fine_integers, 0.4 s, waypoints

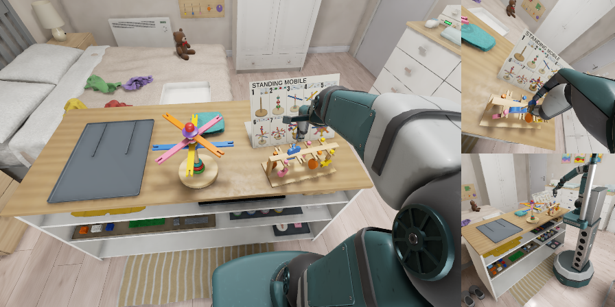R 467 -101 1058, 2 -2 -100, 96 -26 3, 4, tips 15 31 124, 16 57 125, 6 44 68. Base. Head -6 50. Camera 17 165 1525, 64 -6 -77, -10 -100 0
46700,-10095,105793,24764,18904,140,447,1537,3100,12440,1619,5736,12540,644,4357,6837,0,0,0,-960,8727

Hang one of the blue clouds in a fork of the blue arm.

53092,3660,110504,21616,22597,290,0,1605,3617,12325,1683,5292,12407,637,4350,6848,18,0,-2,-971,8720
